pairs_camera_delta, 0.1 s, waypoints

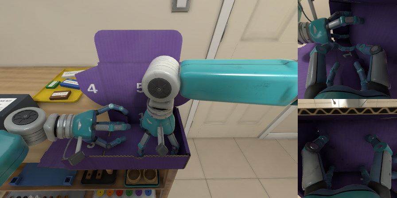R 25 124 373, 0 76 65, -70 -46 54, 108, tips 0 -61 123, 60 0 123, 0 60 124, -61 0 123. L -75 77 361, 93 6 36, -2 99 -12, 61, tips 0 37 123, 36 0 123, 0 -37 123, -34 0 122. Base. Head 0 40. Camera 349, 0 -76 -64

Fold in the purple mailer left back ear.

R: position x=+2 y=+6 z=+5 rotation rx=-0.7 ry=+0.7 rz=-0.8 grip=+4 thumb thumb_x=+0 thumb_y=+0 thumb_z=+0 index index_x=+4 index_y=+0 index_z=+0 middle middle_x=+0 middle_y=+4 middle_z=+0 ring ring_x=+1 ring_y=+0 ring_z=+0 | L: position x=+2 y=-1 z=+4 grip=-1 thumb thumb_x=+0 thumb_y=+0 thumb_z=+0 index index_x=+0 index_y=+0 index_z=+0 middle middle_x=+0 middle_y=+0 middle_z=+0 ring ring_x=+0 ring_y=+0 ring_z=+0 | base forward=+0 left=+0 turn_left=+0.0
